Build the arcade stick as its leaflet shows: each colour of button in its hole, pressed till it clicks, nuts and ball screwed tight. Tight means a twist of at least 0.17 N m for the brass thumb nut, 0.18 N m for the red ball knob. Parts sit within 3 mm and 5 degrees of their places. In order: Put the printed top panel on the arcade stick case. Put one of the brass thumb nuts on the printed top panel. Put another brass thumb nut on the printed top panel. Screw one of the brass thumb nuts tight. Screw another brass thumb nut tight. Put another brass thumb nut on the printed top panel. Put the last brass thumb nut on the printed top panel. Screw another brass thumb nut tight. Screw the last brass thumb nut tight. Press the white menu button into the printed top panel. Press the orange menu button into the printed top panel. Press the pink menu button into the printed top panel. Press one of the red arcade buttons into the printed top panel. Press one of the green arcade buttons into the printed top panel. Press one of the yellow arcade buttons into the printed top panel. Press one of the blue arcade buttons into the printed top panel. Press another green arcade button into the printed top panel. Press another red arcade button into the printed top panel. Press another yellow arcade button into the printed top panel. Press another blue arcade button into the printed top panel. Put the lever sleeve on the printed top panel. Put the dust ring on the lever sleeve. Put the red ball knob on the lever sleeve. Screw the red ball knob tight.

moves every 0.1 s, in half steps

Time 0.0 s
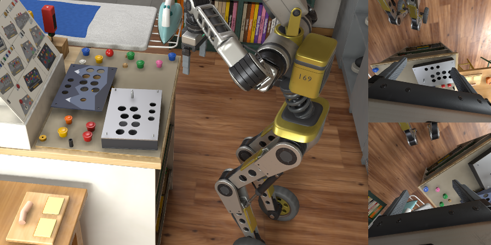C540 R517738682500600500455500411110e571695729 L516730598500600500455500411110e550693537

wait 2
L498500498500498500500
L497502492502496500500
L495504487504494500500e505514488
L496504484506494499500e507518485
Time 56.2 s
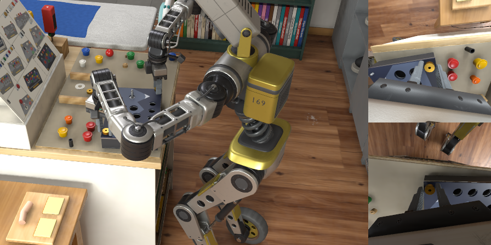C540 R484782632500600500534500406031e517723696 L444782570500600500405500531031e475731505

R500500500500436500500 L500500500500436500500
R500500500500478500489 L500500500500478500488
R500500500
hold
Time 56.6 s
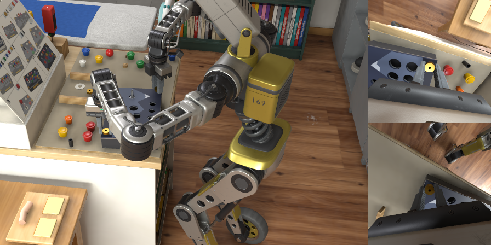C540 R485782631500600500559500419023e517724696 L444782570500600500400500502023e475732505

hold
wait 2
R500500500500546500500e500488496 L500500500500546500500
R500500500500594500500 L500500500500594500500e502494500
R500500500500610500500 L500500500500610500500
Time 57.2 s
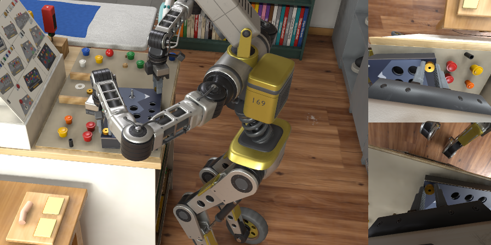C540 R485782631500600500538500408023e517722696 L444782570500600500404500526023e475731505

R500500500500612500500 L500500500500612500500
R500500500500612500500 L500500500500612500500
R500500500500612500500 L500500500500612500500
R500500500500612500500e502480496 L500500500500612500500
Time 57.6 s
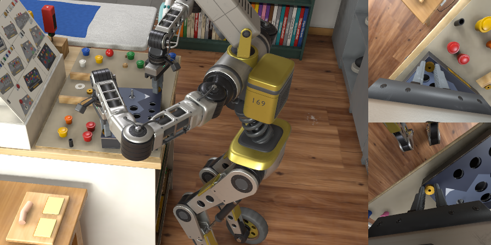C540 R485782631500600500447500415023e517720695 L444782570500600500465500594023e475732505

R500500500500612500500 L500500500500612500500
R500500500500612500500 L500500500500612500500
R500500502500612500500 L500500500500612500500
R500500502500612500500 L500500500500612500500e500496502
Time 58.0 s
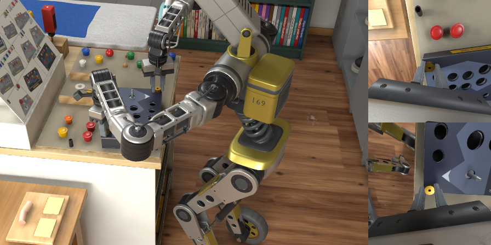C540 R485782631500600500401500484023e517716695 L444782570500600500547500588023e475732505

R500500500500612500500 L500500500500612500500
R500500500500612500500e505474492 L500500500500612500500
R500500500500610500500 L500500500500610500500
R500500500500610500500 L500500500500610502500
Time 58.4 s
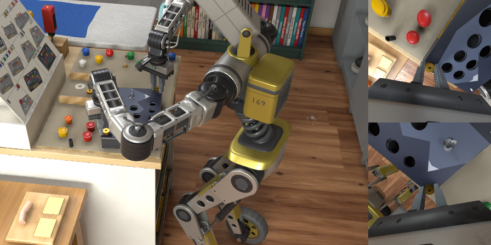C540 R485782631500600500422500563023e518711693 L444782570500600500597500523023e475732505

R500500500500612500500 L500500500500612500500
R500500500500612500500 L500500500500612500500e500496502
R500500500500612500500 L500500500500612500500
R500500500500612500500 L500500500500612500500
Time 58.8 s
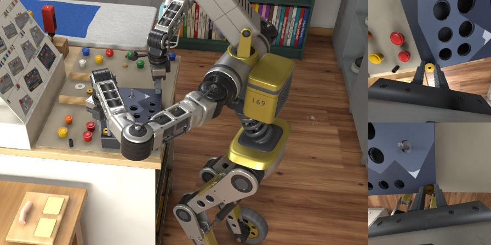C540 R484782631500600500495500600023e519707691 L444782570500600500582500443023e475732505

R500500500500612500500 L500500500500612500500
R500500500500612500500e508468483 L500500500500612500500
R500500500500612500500 L500500500500612500500
R500500500500612500500 L500500500500612500500
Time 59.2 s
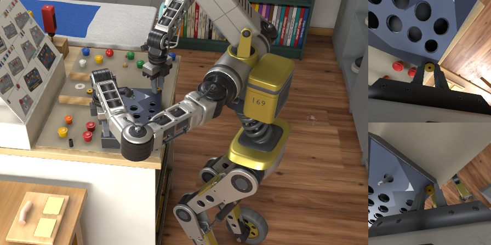C540 R485782631500600500564500577023e521701688 L444782570500600500522500402023e475732505

R500500500500610500500 L500500500500612500500e502494500
R500500500500610500500 L500500500500612500500
R500500500500604500500 L500500500500604500500
R500500500500566500500 L500500500500564500500
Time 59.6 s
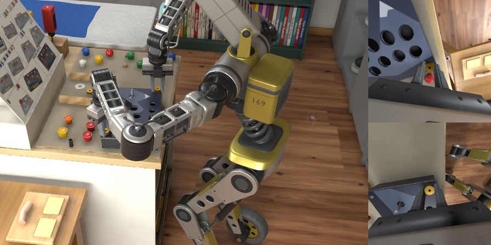C540 R485782631500600500600500495023e522695684 L444782570500600500435500424023e475732505

R500500500500522500508 L500500500500522500510
L500500500500504500508
hold
R500500500500500500500
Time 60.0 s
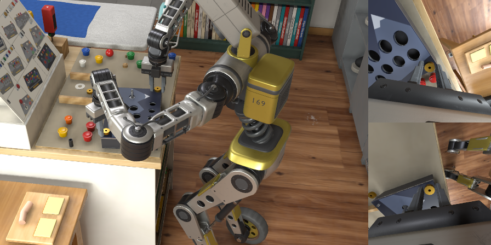C540 R485782631500600500599500485031e523694683 L444782570500600500427500431031e475732505

hold
hold
R498500500500454500500 L500500500500454500500
R498500500500406500500 L500500500500406500500
R500500502500390500500 L500500500500390500500
